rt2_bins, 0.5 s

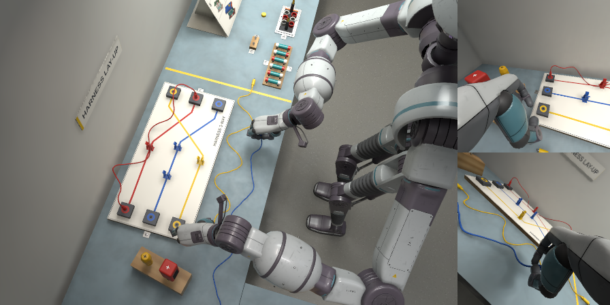R 478 113 53, 13 -7 -99, 98 18 12, 0, tips 23 45 133, 28 64 136, 9 54 87. L 605 532 146, 13 -40 -91, -83 -54 12, 14, tips 24 -34 133, 26 -82 135, 9 -55 93. Base. Camera 453 852 1495, 8 -41 -91, -96 -27 4

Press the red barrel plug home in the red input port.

0 117 44 136 128 132 114 255 128 128 128 128 128 128 128 128 129 164 130 125 128 102 195 225 128 128 128 128 128 128 128 128 128 128 128 128
